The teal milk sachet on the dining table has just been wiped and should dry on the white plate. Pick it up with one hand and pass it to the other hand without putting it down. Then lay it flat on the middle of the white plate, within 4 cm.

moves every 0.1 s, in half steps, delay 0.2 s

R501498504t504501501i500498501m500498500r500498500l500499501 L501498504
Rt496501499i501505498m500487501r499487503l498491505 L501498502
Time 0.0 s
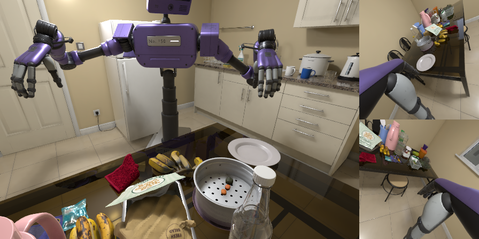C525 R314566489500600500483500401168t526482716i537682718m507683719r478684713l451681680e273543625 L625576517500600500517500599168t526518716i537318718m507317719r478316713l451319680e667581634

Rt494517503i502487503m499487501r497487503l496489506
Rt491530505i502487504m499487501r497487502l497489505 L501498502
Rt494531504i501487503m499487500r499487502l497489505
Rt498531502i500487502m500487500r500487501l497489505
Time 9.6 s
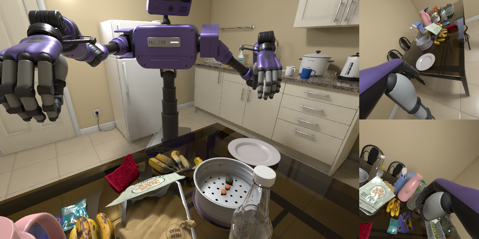C525 R410554366508595471526469408000t535600703i536623719m507623719r478624713l452627691e369525534 L625580516500600500517500599168t526518716i537318718m507317719r478316713l451319680e666586634

R502548508e536532488 L499550504e504534486
R502548506500500500500e534528488 L501548502e506532484
R501540504e534522486 L501542502e509530481
R499540504e532526487 L501540502e511530480
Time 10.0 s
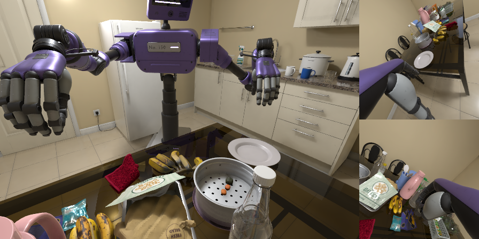C525 R411565366508595471526469408000t535601703i536623719m507623719r478624713l452627691e369539533 L625591517500600500517500599168t526518716i537318718m507317719r478316713l451319680e664597634

R502542506e529528485 L501542502500500500500e509530481
R502540506e527526486 L501540502e509528481
R501536504e525522487 L499536502e511524480
R501538504e525522487 L499538504e512526482
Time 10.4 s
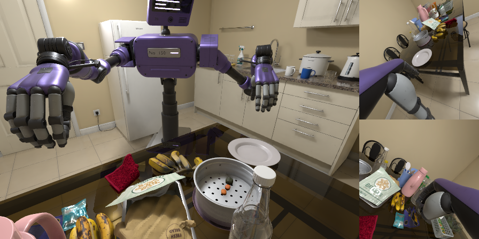C525 R411574366508595471526469408000t535601703i536623719m507623719r478624713l452627691e369551532 L625600516500600500516499599168t526518716i537318718m507317719r478316713l451319680e663606634

R499538504e523526485 L501540502e510528483
R499540504e523528485 L501540502e509528481
R499538504e521528486 L501540502e510528483
R501538504e521528486 L501538504e510526483
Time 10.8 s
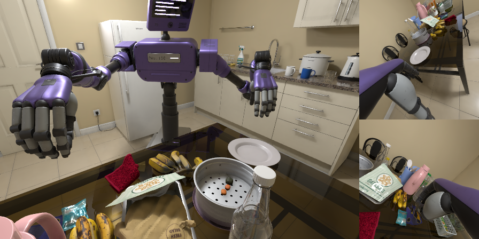C525 R410583366508595471526469408000t535601703i536623719m507623719r478624713l452627691e368562531 L625609517500600500517499599168t526518716i537318718m507317719r478316713l451319680e663615633

R501540502e521530486 L501542502e510528483
R501538502e521530486 L501540502e512528482
R501540504e518534484 L501542502e510530483
R502538506e517536487 L501540502e510530483
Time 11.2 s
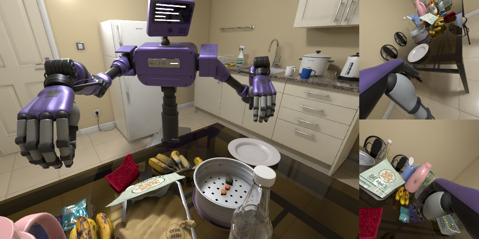C525 R410593366508595471526469408000t535601703i536623719m507623719r478624713l452627691e368574529 L625618517501600500517499599168t526518716i537318718m507317719r478316713l451319680e662625633

R499538504e516534485 L501540502e510528483
R499538502e516534485 L501540502e510528485
R501538502e516534485 L501540502e510528485
R503538503e516536485 L501540502e510528483
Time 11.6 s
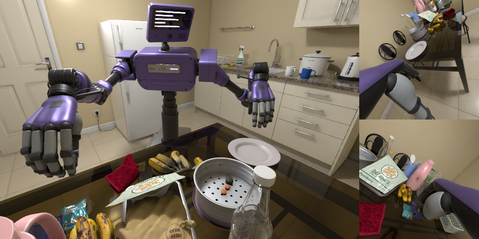C525 R410601366508595470525469408000t535601703i536623719m507623719r478624713l452627691e367586528 L625627517500600500517500599168t526518716i537318718m507317719r478316713l451319680e662634633

R501536504e515538485 L501538502e510528483
R499532504e515538485 L501536502e510528483
R499524504e514532484 L499530502e513524480
R501516504e514522484 L499522502e515516479
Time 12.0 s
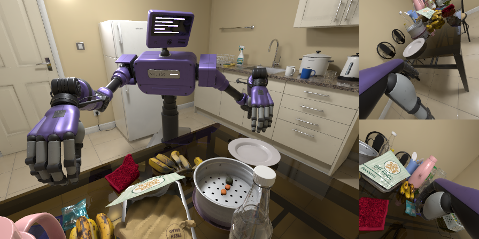C525 R410610366508595470525469408000t535601703i536623719m507623719r478624713l452627691e367598526 L625635516500600500517500599168t526518716i537318718m507317719r478316713l451319680e661643633

Re517508487 L501512502e513506482
R501494502 L501502502
hold
hold
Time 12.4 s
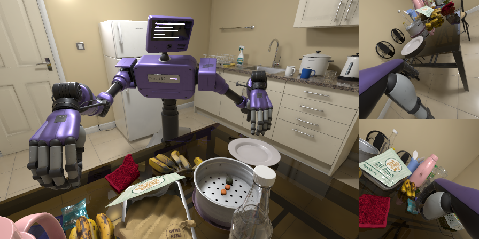C525 R411611366509595470526469408000t535601703i536623719m507623719r478624713l452627691e368604525 L625639517500600500517500599168t526518716i537318718m507317719r478316713l451319680e661648631

L501502502
hold
R502500499498500501500
R506510486
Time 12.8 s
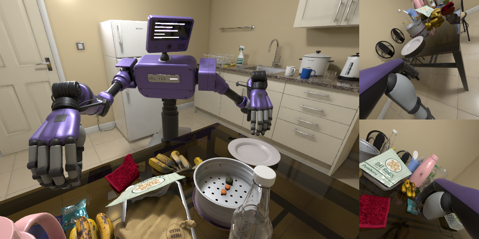C525 R410612366508595471526470408000t535601703i536623719m507623719r478624713l452627691e368603525 L625639517500600501517499599168t526518716i537318718m507317719r478316713l451319680e662647631

R514528469500498500500
R518540462500496500500e532450487
R517538466e521448488
R511534472494500500500e517460493
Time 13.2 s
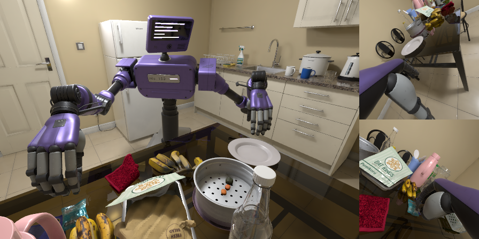C525 R413618360509596473528471408000t535601703i536623719m507623719r478624713l452627691e372596522 L625639517501600500516500599168t526518716i537318718m507317719r478316713l451319680e662647631

R508534477e519474495
R504536484493500498500e518484499
R502534493e516492498
R501526498e515494500
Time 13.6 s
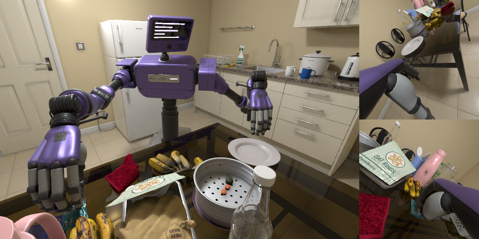C525 R415626354509596473530472409000t535601703i536623719m507623719r478624713l452627691e374588521 L625639517501600500516500599168t526518716i537318718m507317719r478316713l451319680e662647631

R499518504e514496498
R491510513500500500500
R484504523506500500500
R476500532511500501500 L501498502
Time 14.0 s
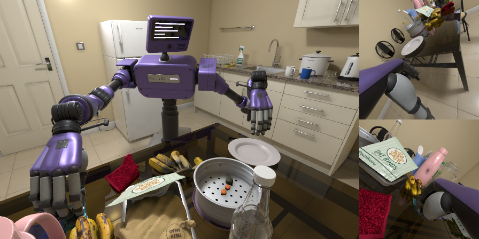C525 R415629353509595471529470409000t535601703i537623719m507623719r478624713l452627691e372590522 L625639517500600501517499599168t526518716i537318718m507317719r478316713l451319680e662647631

R472498539516502504500
R465496545520504505500
R466494549523506506500
R462494550524512506500
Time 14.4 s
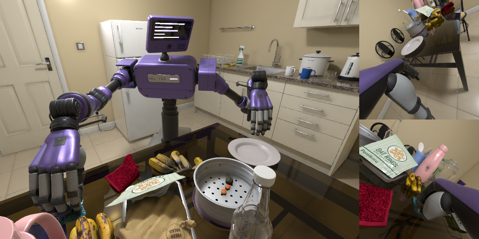C525 R410629360506597478528478407000t535601703i537624720m507624719r478624713l452627691e366591523 L625639517500600501517499599168t526518716i537318718m507317719r478316713l451319680e662647631

R464492550526514505500
R468490549526514505500
R474490547524512506500
R475492543522510504500
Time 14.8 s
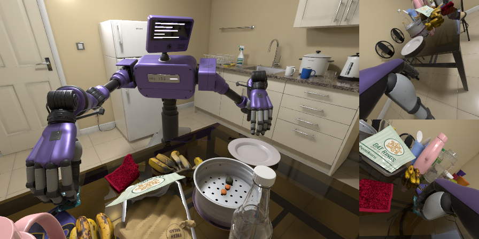C525 R402628371502600492519492402000t535601704i537624720m507624719r478624713l452627691e362589523 L625639517500600501517499599168t526518716i537318718m507317719r478316713l451319680e662647631

R477494536521510502500
R480494531520508503500
R485496527516506504500
R490498517509504504500
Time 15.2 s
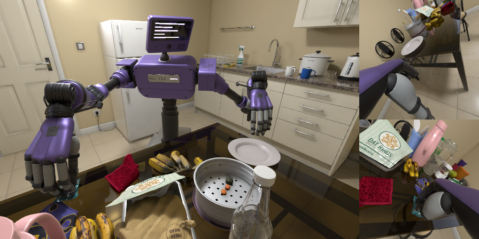C525 R397626378500600504511504401000t535601704i537624719m507623719r478624713l452627691e362584523 L625639517500600501517499599168t526518716i537318718m507317719r478316713l451319680e662647631

hold
hold
hold
hold
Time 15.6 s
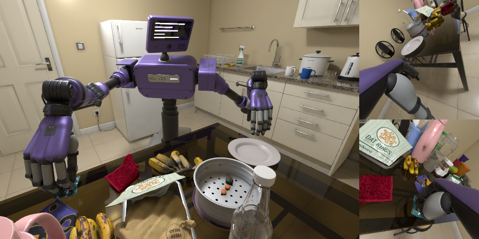C525 R396626380499600508509508401000t535601704i537623719m507623719r478624713l452627691e363582522 L625639517500600501517499599168t526518716i537318718m507317719r478316713l451319680e662647631

hold
R501486504
R501470498499500498500
R503460482491496496500
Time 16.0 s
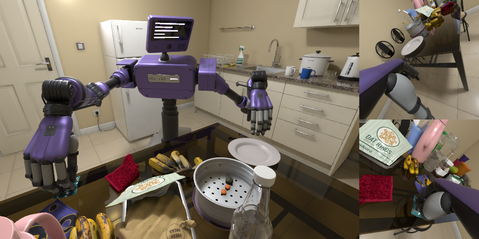C525 R396625380499600508509508401000t535601704i537623719m507623719r478624713l452627691e364581522 L625639517500600501517499599168t526518716i537318718m507317719r478316713l451319680e662647631

R507462467478490496500
R504482457472488496500
R502502456469490494500
R503514460471490494500
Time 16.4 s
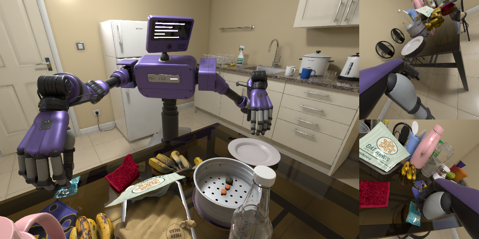C525 R397619372501600497516496401000t535601704i537623719m507623719r478624713l452627691e364580522 L625639517500600500517499599168t526518716i537318718m507317719r478316713l451319680e662647631

R504518463471490494500
R502522470473490493500e488550510
R502530477476492494500e491552511
R499530482477492494500e495550510
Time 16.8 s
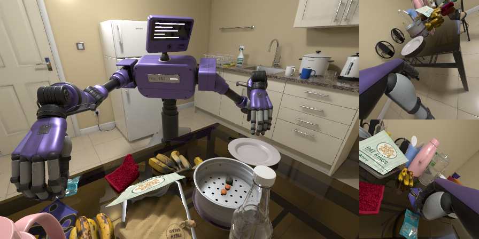C525 R398622363505598479523478405000t535601704i537623719m507623719r478624713l452627691e358591524 L625639517500600500517500599168t526518716i537318718m507317719r478316713l451319680e662647631

R501530487482494495500
R500528492488496495500
R501526496
R501520498
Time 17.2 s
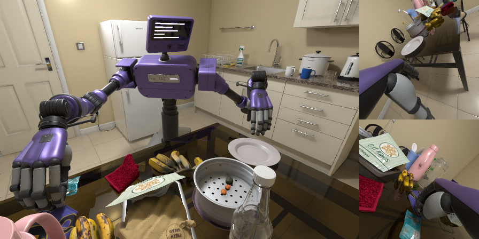C525 R398629358509594467527466410000t535601704i537623719m507623719r478624713l452627691e354601527 L625639517500600501517499599168t526518716i537318718m507317719r478316713l451319680e662647631

R502516501500502500500
R504508499500504500500
R507508494500508500500
R509508487500512500500
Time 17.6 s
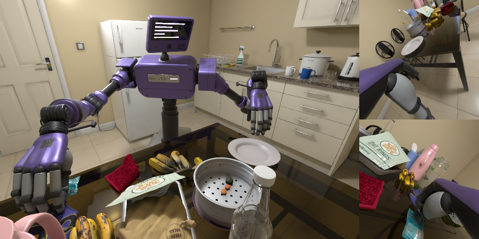C525 R398632357510594466526465410000t535601704i537623719m507623719r478624713l452627691e355602527 L625638517500600500517499599168t526518716i537318718m507317719r478316713l451319680e662647631

R512508482498514501500
R515508479498516501500
R517508479498516501500
R517508479499516502500
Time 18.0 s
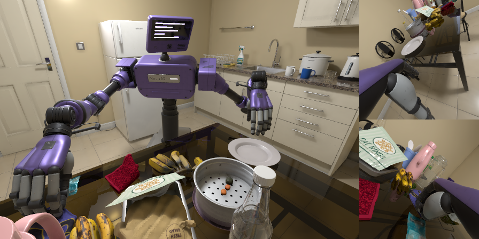C525 R400632352507593464516463408000t535601704i537623719m507622718r478624713l452627691e360601525 L625639517501600500517499599168t526518716i537318718m507317719r478316713l451319680e662647631

R515508481499516502500
R513508486499514502500
R510506491499510502500
R504494499498506501500
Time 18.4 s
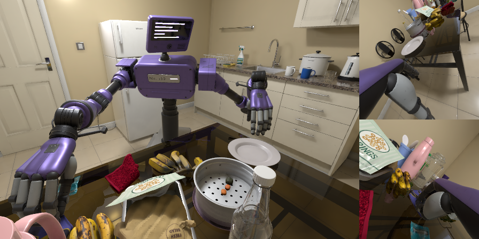C525 R403632347503593463506463407000t535601704i537623719m507622718r478624713l452627691e369597523 L625639517501600500517500599168t526518716i537318718m507317719r478316713l451319680e662647631

R500478506
R492458517
R489440526502500501500
R480438541513498501500
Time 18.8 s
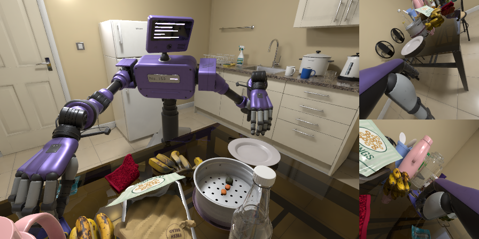C525 R403628347501592462503462408000t535601704i537623719m507623719r478624713l452627691e368597523 L625639517500600501517499599168t526518716i537318718m507317719r478316713l451319680e662647631

R471446552527496501500
R464454562535496500500
R465460568538496502500
R467470568536496502500
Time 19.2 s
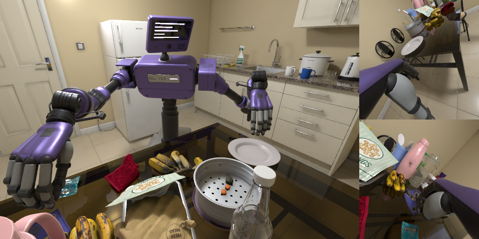C525 R397618358501597475505475403000t535601704i537623719m507623719r478624713l452627691e363589523 L625639517500600501517499599168t526518716i537318718m507317719r478316713l451319680e662647631

R470478563534496503500
R473484558530498502500
R477486550525498501500
R481490543521498502500
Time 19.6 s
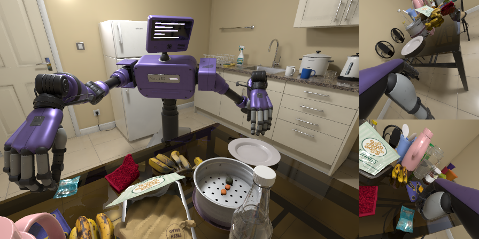C525 R390614371500600496507496400000t535601703i537623719m507623719r478624713l452627691e364577522 L625639517501600501517499599168t526518716i537318718m507317719r478316713l451319680e662647631

R488494537518500503500
R495496526511500503500
hold
hold
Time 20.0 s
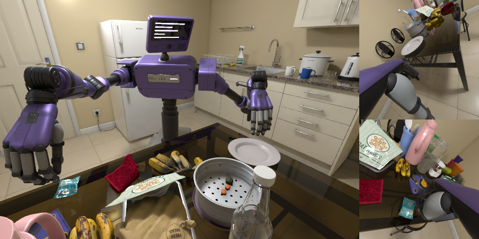C525 R387613378500600508508508401000t535601703i537623719m507623719r478624713l452627691e367569521 L625639517500600501517499599168t526518716i537318718m507317719r478316713l451319680e662647631

hold
hold
hold
Rt497484508
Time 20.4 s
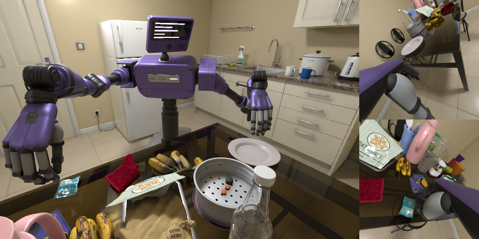C525 R387613378499600509508509401000t535601703i537623719m507623719r478624713l452627691e369568521 L625639517500600501517499599168t526518716i537318718m507317719r478316713l451319680e662647631

Rt499487506
Rt499487505
Rt499489503
Rt498488503
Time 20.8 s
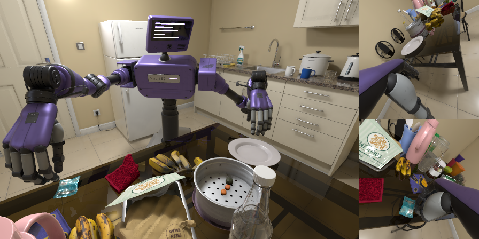C525 R387613378499600509508509401009t534588710i537623719m507623719r478624713l452627691e368568521 L625639517500600501517499599168t526518716i537318718m507317719r478316713l451319680e662647631

Rt498488503
Rt498488503
Rt498488503
Rt498488503
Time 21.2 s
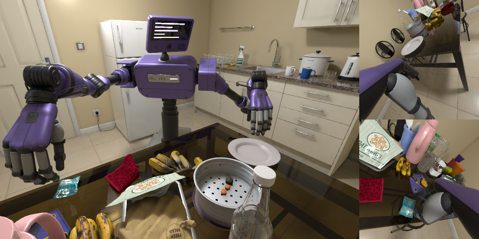C525 R387613378499600509508509401024t531573713i537623719m507623719r478624713l452627691e368568521 L625639517500600501517499599168t526518716i537318718m507317719r478316713l451319680e662647631

Rt498489502
Rt499490501
Rt499490501
R505500511t499490501
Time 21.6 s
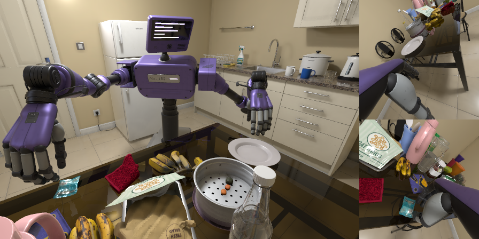C525 R387613378499600509508509401038t529559716i537623719m507623719r478624713l452627691e368568521 L625639517500600501517499599168t526518716i537318718m507317719r478316713l451319680e662647631

R518510512498502499500t498489501
R530522516t498489501
R534534515500502500500t498491500
R529536513e529502494
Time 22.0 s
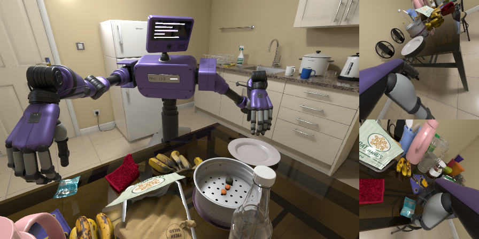C525 R390615379499600507506507400051t527546718i537623719m507623719r478624713l452627691e366575522 L625639517500600501517499599168t526518716i537318718m507317719r478316713l451319680e662647631

R522532510504500499500
R511526509t500499500
R507526509
R504524507
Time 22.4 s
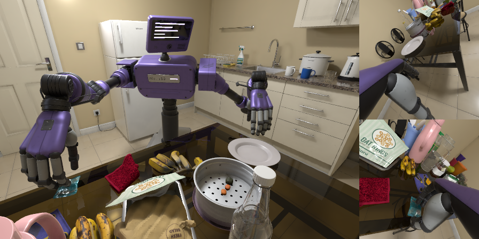C525 R395622380498600508506508400056t526541717i537623719m507623719r478624713l452627691e365580522 L625639517500600501517499599168t526518716i537318718m507317719r478316713l451319680e662647631

R495512512
R485500519
R475500530
R468502534
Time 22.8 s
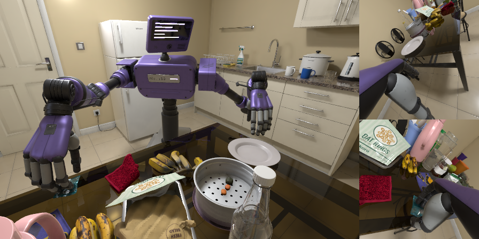C525 R394625382499600508506508400057t526540717i537623719m507623719r478624713l452627691e362585523 L625639517500600501517499599168t526518716i537318718m507317719r478316713l451319680e662647631

R467500537
R467498537503500497500
R470502534499500498500
R475504530495500497500
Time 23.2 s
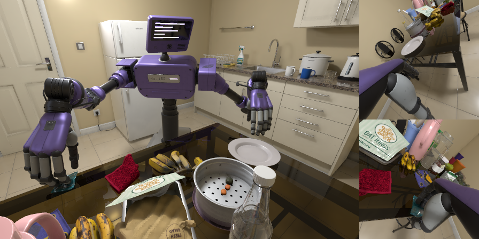C525 R388625389499600505505505400057t526540717i537623719m507623719r478624713l452627691e350594527 L625639517500600501517499599168t526518716i537318718m507317719r478316713l451319680e662647631

R484508525484498496500
R493514521474498497500
R497518520468500497500
R499518517468500497500e457580552
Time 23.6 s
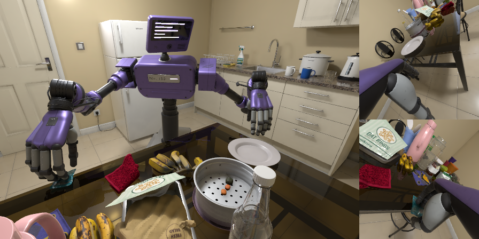C525 R384627393499599489505489401057t526540717i537623719m507623719r478624713l452627691e337609536 L625639517500600501517499599168t526518716i537318718m507317719r478316713l451319680e662647631

R499518517470498496500
R498520515470498496500
R499522513467498495500
R499522513467498495500
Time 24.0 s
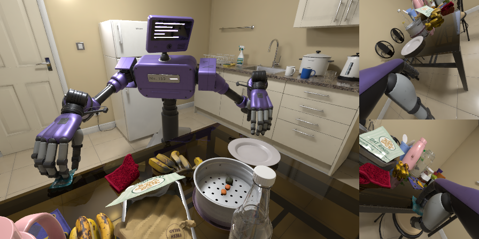C525 R384630395500592462505462408057t526540717i537623719m507623719r478624713l452627691e326628549 L625639517500600501517499599168t526518716i537318718m507317719r478316713l451319680e662647631

R499522513468498497500
R501522510466498497500
R502524508464498498500
R502524508466500497500
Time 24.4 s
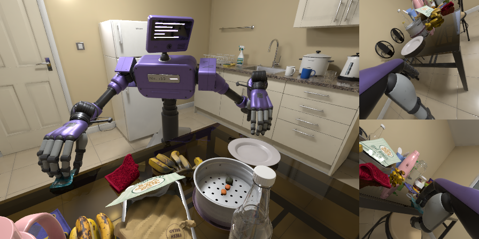C525 R384633395503579439504439421057t526540717i537623719m507623719r478624713l452627691e323645564 L625639517500600501517499599168t526518716i537318718m507317719r478316713l451319680e662647631

R502514508479500498500
R503508503
hold
hold
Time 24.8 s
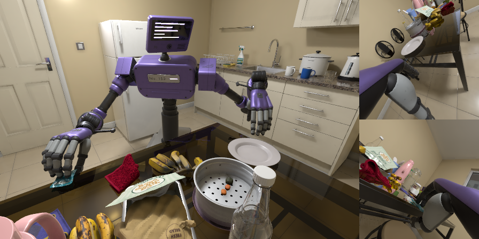C525 R384635396504567426504426433058t526540717i536624719m507624719r478624713l452627691e326657573 L625639517500600501517499599168t526518716i537318718m507317719r478316713l451319680e662647631

hold
hold
hold
R502500499494500500500t500505500i500495500m500495500r500495500l500495500
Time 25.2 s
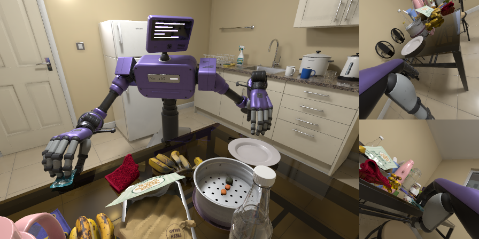C525 R384635396504568426504426432058t526540717i536624719m507624719r478624713l452627691e326657573 L625639517500600501517499599168t526518716i537318718m507317719r478316713l451319680e662647631

R501502498485500500500
R501504496483500499500i500495500m500495500r500495500l500495500
R499504496485500498500t500504500i500494500m500495500r500495500l500495500
R501502498487500499500i500495500m500495500r500495500l500495500
